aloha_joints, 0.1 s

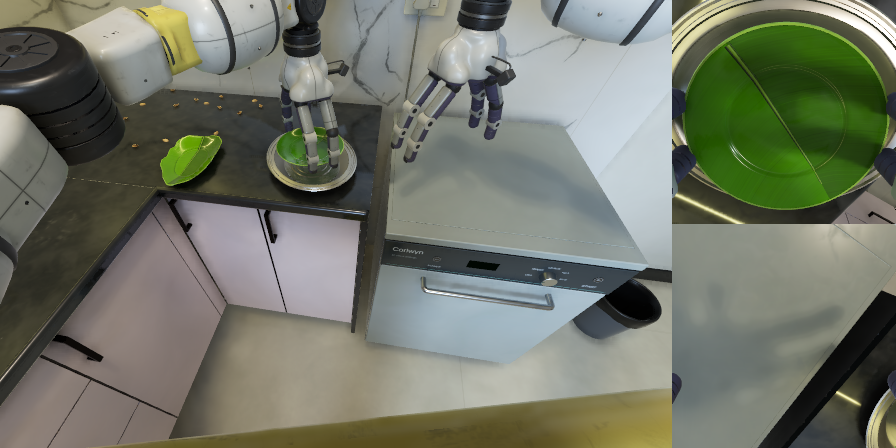R joints 107 39 -97 86 -77 95 118, 772 -330 1012, 0 0 -100, -31 95 0, 202, tips 29 -117 235, 29 117 235, -29 116 235, -29 -116 235. L joints 99 -2 -98 41 -78 91 -118, 889 2 936, 0 0 -100, -95 -31 0, 176, tips 30 103 235, 29 -99 235, -29 -98 235, -29 102 235. Torso joints 565. Camera 148 -7 1427, 66 -6 -75, -9 -100 0
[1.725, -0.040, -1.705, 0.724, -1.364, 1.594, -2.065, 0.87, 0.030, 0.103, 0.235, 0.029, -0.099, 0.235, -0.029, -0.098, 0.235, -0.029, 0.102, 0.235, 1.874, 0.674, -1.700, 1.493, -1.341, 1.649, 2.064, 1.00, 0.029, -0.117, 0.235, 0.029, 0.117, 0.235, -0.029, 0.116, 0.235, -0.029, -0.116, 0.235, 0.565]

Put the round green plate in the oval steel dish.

[1.709, -0.034, -1.709, 0.737, -1.371, 1.576, -2.059, 0.80, 0.029, 0.094, 0.237, 0.030, -0.085, 0.237, -0.028, -0.084, 0.237, -0.028, 0.084, 0.238, 1.875, 0.675, -1.699, 1.494, -1.341, 1.649, 2.065, 1.00, 0.029, -0.117, 0.235, 0.029, 0.116, 0.235, -0.029, 0.116, 0.235, -0.029, -0.116, 0.235, 0.564]
